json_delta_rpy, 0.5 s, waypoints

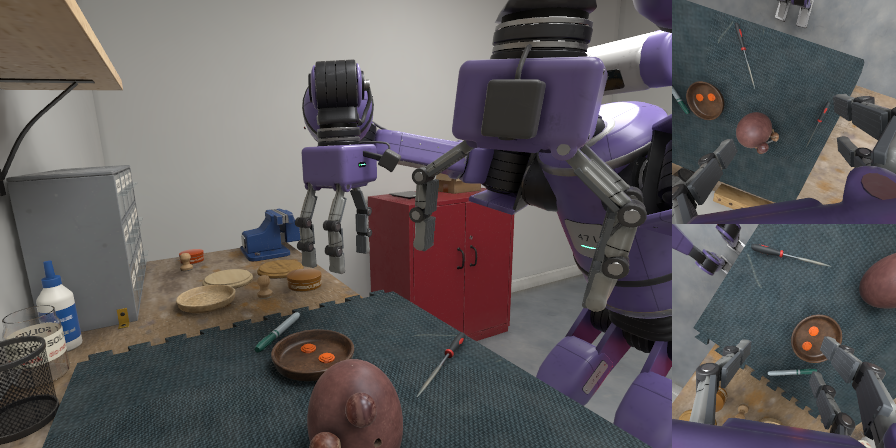R 608 -39 161, 1 0 -100, 88 47 1, 92. L 594 256 215, 3 -13 -99, -51 85 -13, 128. Camera 847 494 327, -38 -90 -20, -91 40 -5

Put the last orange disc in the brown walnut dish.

{"right": {"position": {"x": -0.8, "y": -1.3, "z": 0.0}, "rotation": {"roll": 0.0, "pitch": 0.1, "yaw": -0.1}, "grip": 1.00}, "left": {"position": {"x": 0.0, "y": 0.1, "z": -0.3}}}
